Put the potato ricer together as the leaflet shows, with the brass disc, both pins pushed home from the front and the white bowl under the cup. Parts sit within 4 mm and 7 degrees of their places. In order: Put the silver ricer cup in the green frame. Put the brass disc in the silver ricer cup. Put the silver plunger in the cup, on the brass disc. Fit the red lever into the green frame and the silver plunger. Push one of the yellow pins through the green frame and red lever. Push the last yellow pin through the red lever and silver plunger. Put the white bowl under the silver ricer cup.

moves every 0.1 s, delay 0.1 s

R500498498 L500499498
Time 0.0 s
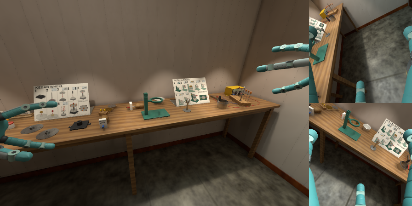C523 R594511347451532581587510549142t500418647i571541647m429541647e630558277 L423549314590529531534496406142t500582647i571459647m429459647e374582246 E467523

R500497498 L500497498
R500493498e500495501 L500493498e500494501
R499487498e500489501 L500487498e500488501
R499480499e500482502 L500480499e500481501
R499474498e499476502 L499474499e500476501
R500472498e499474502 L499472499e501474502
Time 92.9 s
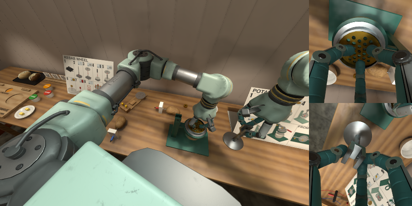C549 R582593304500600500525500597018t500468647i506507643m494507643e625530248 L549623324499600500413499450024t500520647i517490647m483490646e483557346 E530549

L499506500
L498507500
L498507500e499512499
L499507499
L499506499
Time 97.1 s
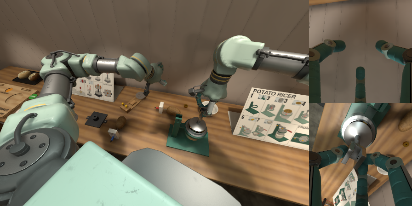C549 R551597327499600496524504597018t500469646i505508643m494508643e600531278 L503593380536563568410542510058t500537647i532482647m468481647e411558341 E530549

hold
hold
hold
hold
hold
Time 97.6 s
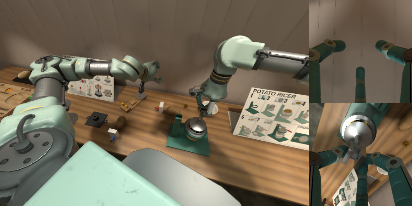C549 R551597327499600496524504597018t500469646i505508643m494508643e599531278 L499593384540558571411542515058t500537647i532482647m468481647e405559337 E530549

hold
hold
R501498497 L502499497
hold
hold
hold
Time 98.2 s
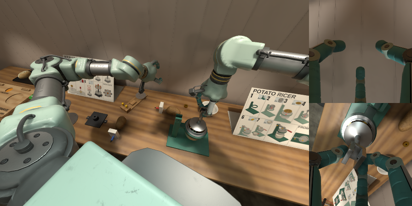C549 R551597327499600496524504597018t500469646i505508643m494508643e600531278 L499593384540558571411542515058t500537647i532482647m468481647e406559338 E530549

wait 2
R500499498
R500501499
R500503499 L501498498
R500505499
R500506498
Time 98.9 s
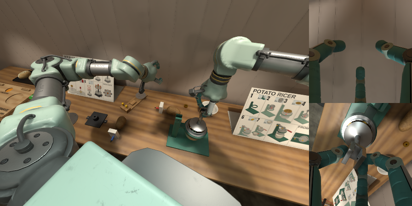C549 R551597327499600496524504597018t500469646i505508643m494508643e600532278 L499593384540558571411542515058t500537647i532482647m468481647e406559338 E530549

R500507498
R500508498
R500509498
R500510498
R500510498
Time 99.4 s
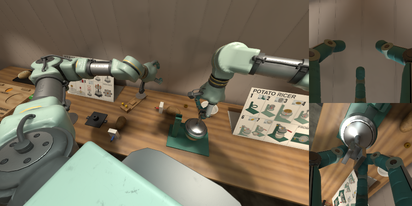C549 R551602327499600496524504597018t500469646i505508643m494508643e600535279 L499593384540558571411542515058t500537647i532482647m468481647e406559338 E530549

R500509498
R501509498
hold
R502506499
hold
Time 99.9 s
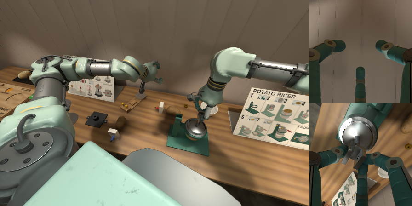C549 R551604328499600496524504597018t500469646i505508643m495508642e600536279 L499593384540558571411542515058t500537647i532482647m468481647e406559338 E530549

R501503498
hold
hold
R501503498
R501505498
R501508498
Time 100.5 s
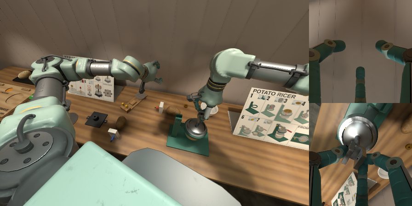C549 R551605328499600496524504597018t500469646i505508643m494508642e600537279 L499593384540558571411542515058t500537647i532482647m468481647e406559338 E530549

R501512498
R501514498
R501516498
R501516498
R501516497
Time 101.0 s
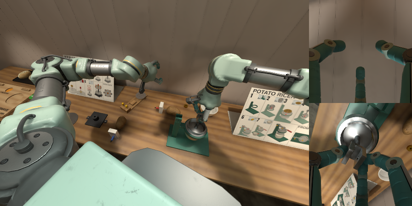C549 R551610328499600496524504597018t500469646i505508643m494508642e600540280 L499593384540558571411542515058t500537647i532482647m468481647e406559338 E530549

R501516497
R501516498
R501515498
R501514498
R501513498
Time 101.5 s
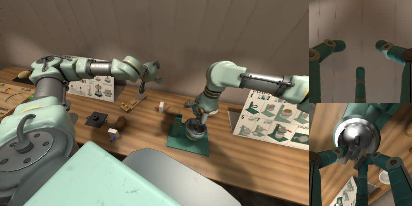C549 R551615328499600496524504597018t500469646i505508643m494508642e600543280 L499593384540558571411542515058t500537647i532482647m468481647e406559338 E530549

R501512498
R501509498
R501507498
R501505498
hold
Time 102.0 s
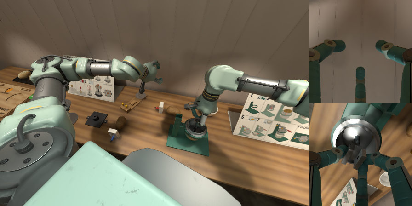C549 R551618328499600496524504597017t500469646i505508643m494508642e600546280 L499593384540558571411542515058t500537647i532482647m468481647e406559338 E530549

hold
R500502498t500515495i488490492m511491492
R500499498t500501500i499500500m501500500
Rt500499500i501501500m499501500
Rt500498500i502501500m498501500
Rt500497500i503501500m497501500
R501498497t500492500i512505501m488505501
Rt500483500i528512502m474512503
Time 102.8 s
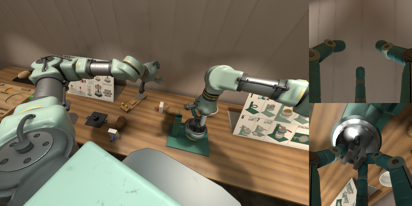C549 R551618327499600496524505597024t500466647i507510644m492510643e600546280 L499593384540558571411542515058t500537647i532482647m468481647e406559338 E530549

R501497498t500488500m476510503
R501494499t500496500i517507502
R500489499t500503500m492503501
R500481498502500500500t500506500i503500501
R500472497504500500500
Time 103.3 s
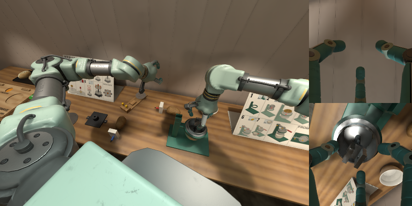C549 R551616327499600496524504597069t500453647i535521647m466521646e600545280 L499593384540558571411542515058t500537647i532482647m468481647e406559338 E530549

R500465496509500500500i501500500m499500500e509482491
R500460495514500499500
R500457494519500499500
R500456494522500499500
R499455493524500500500
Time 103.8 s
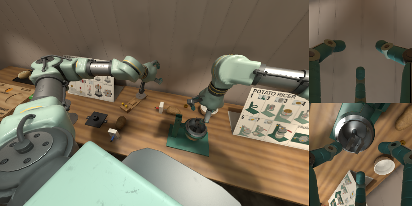C549 R551603327500600509524491597068t500458647i536521647m464521647e604536276 L499593384540558571411542515058t500537647i532482647m468481647e406559338 E530549

R499456493524500500500
R499456493524500499500
R499457494524500499500e513485481
R499458494523500499500
R499460494522500500500
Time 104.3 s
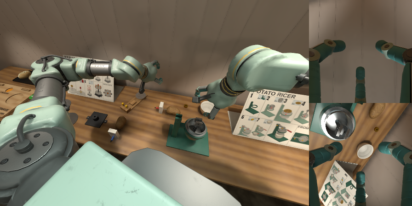C549 R550586326501591542523459588068t500458647i536521647m464521647e611526267 L499593384540558571411542515058t500537647i532482647m468481647e406559338 E530549

R499467495518500500500
R500475495513500500500
R500485496508500500500
hold
hold
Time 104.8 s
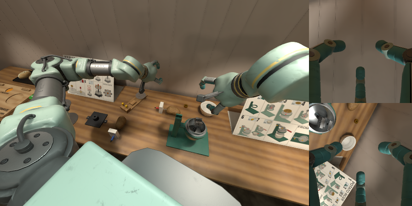C549 R550573325501578562523439576068t500458647i536521647m464521647e614522261 L499593384540558571411542515058t500537647i532482647m468481647e406559338 E530549

R500499499
hold
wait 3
R501500498
hold
hold
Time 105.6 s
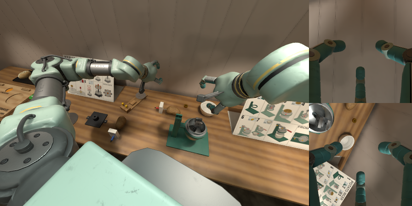C549 R550573325501578563523439576068t500458647i536521647m464521647e614522261 L499593384540558571411542515058t500537647i532482647m468481647e406559338 E530549

hold
hold
B500499501
B499494503
B498488507
B497481512
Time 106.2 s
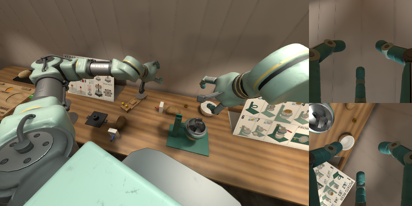C549 R550573325501578562523439576068t500458647i536521647m464521647e615522260 L500593384540558571411542515058t500537647i532482647m468481647e407559337 E530549

B496474517
B495467520
B495461523
B494456527
B493451531
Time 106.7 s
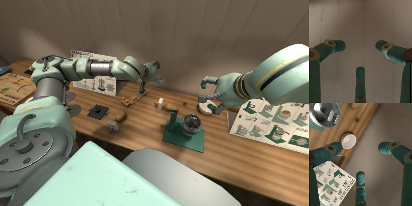C549 R551573325501578563523439576068t500458647i536521647m464521647e614522261 L500593384540558571411542515058t500537647i532482647m468481647e406559340 E530549

B493446534
B493441536
B492437539
B491433541
B491430543
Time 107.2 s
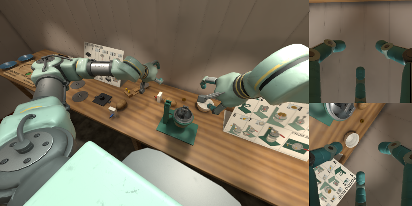C549 R551573325501578563523439576068t500458647i536521647m464521647e615522261 L500593384540558571411542515058t500537647i532482647m468481647e407559338 E530549

B491428544
B492427546
B492426546
B491425547
B490425546
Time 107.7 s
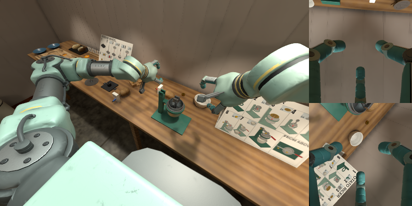C549 R550573325501578563523439576068t500458647i536521647m464521647e612522262 L500593384540558571411542515058t500537647i532482647m468481647e405559342 E530549

B491425546
B491426545
B491428544
B492431543
B492435541
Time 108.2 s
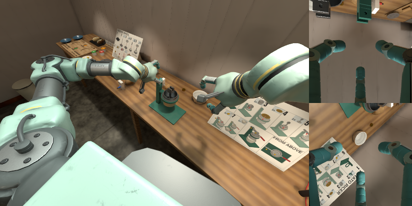C549 R550573326501578563523439576068t500458647i536521647m464521647e612522262 L499593385540558571411542515058t500537647i532482647m468481647e405559342 E530549

B492438539
B493442535
B494447533
B494452530
B494457527
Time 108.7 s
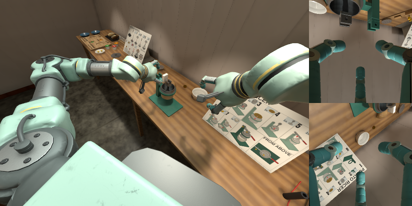C549 R550573326501578563523439576068t500458647i536521647m464521647e612522262 L499593385539558571411542515058t500537647i532482647m468481647e405559341 E530549

R499499500500500499500 B494463523
B495470519
B496476515
R497498500 B497482511
B498489507
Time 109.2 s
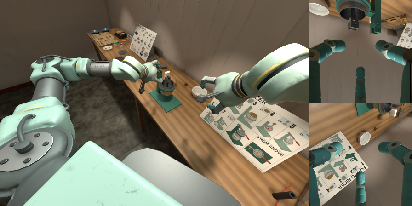C549 R550573326501578563523439576068t500458647i536521647m464521647e613522262 L499593385539558571411542515058t500537647i532482647m468481647e405559339 E530549

hold
hold
hold
E492500
E469498
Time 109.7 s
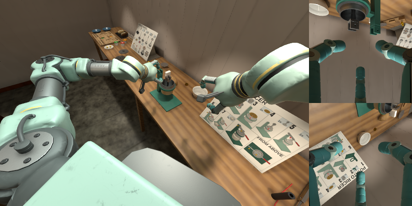C549 R550573325501578563523439576068t500458647i536521647m464521647e614522261 L499593384539558571411542515058t500537647i532482647m468481647e406559338 E530549

E436496
E402493
E379491
E370490
E379491
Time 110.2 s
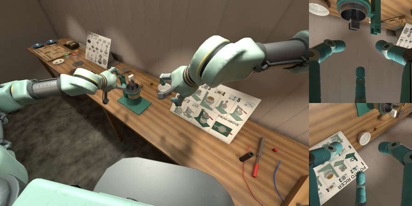C547 R508573338476578558491439578068t500458647i536521647m464521647e592522305 L438593372508558581412542478058t500537647i532482647m468481647e370560292 E507547

E404493
E440496
hold
hold
hold
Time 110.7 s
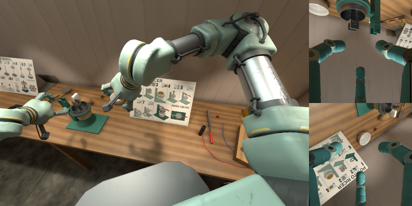C546 R464574333455578544460439568068t500458647i536521647m464521647e555523335 L387594336475558578428542445058t500537647i532482647m468481647e356560236 E483545

hold
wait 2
R509500502t500504500i497498500m503498500
R519502505t500507499i491495498m509495498
R536506511t500503500i497498500m503498500
R550509515499500499500t500508498i490494497m510494497
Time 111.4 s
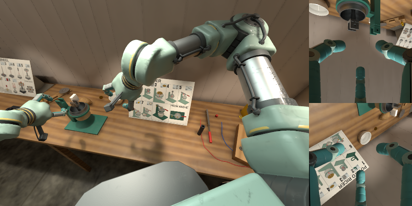C546 R468575334455578544460439568056t500463646i531518646m469518646e560525336 L386594335475558577428542445058t500537647i532482647m468481647e356560235 E483545

R561513519498500498500t500499501i502501501m498501501
R566517520496500497500t500498501
R568520521495499496500t500496501
R567522522494499494500
R567525522493498493500
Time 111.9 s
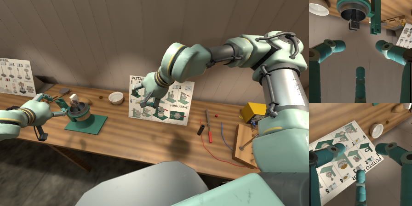C546 R493582343458582539457444571059t500462647i532519647m468519647e587535330 L386594335475558577428542445058t500537647i532482647m468481647e356560235 E483545

R566527521492497493500
R565528521491496493500
R564529521491495493500
R564531521492494493500
R563533521492493493500
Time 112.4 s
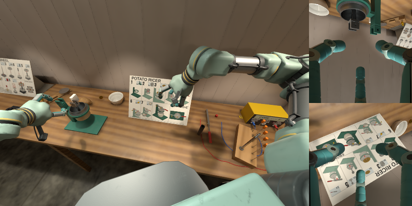C546 R517593351464589528449456574059t500462647i532519647m468519647e605543320 L386594335475558577428542445058t500537647i532482647m468481647e356560235 E483545

R562534521492492493500
R562535520492490493500
R561536520492489493500
R561537520493488493500
R560538520493487493500
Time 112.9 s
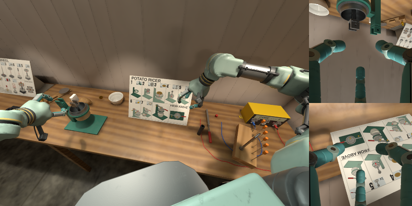C546 R542608359470594513437470571059t500462647i532519647m468519647e616551310 L386594335475558577428542445058t500537647i532482647m468481647e356560235 E483545

R559539519493486493500
R557541519493484493500
R556543519494483493500
R554545518494482493500
R553546517495481493500
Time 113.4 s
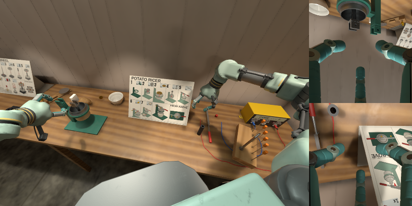C546 R566625367478597498421483559059t500462647i532519647m468519647e617556309 L386594335475558577428542445058t500537647i532482647m468481647e355560235 E483545

R551548516495480493500
R548551516496479493500
R542553514496479493500
R536552511497480493500
R527544508497483494500
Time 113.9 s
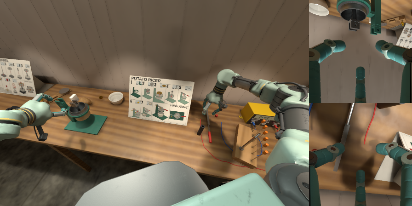C546 R585645374488598486406494535059t500462647i532519647m468519647e610565315 L386594335475558577428542445058t500537647i532482647m468481647e355560235 E483545

R518533504498487495500
R509519502
R504508500500496498500
R501502499
hold
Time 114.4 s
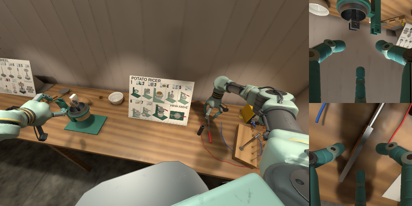C546 R592657376496598482402499521059t500462647i532519647m468519647e602573320 L386594335475558577428542445058t500537647i532482647m468481647e356560235 E483545

hold
hold
hold
R499498499
R498497499
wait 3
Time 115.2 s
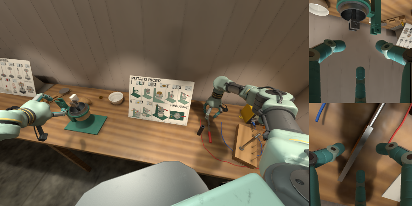C546 R591657376496598483402500521059t500462647i532519647m468519647e601573320 L386594335475558577428542445058t500537647i532482647m468481647e356560235 E483545

R500501499t500505500i496498500m504497500
R500505499i495497500m505497500
R500511499501500500500t500505500i495497500m505497500
R501516499t500505500i495497500m505497500
R501517499t500505500i495497500m505497500
R501516498t500505500i495497500m505497500
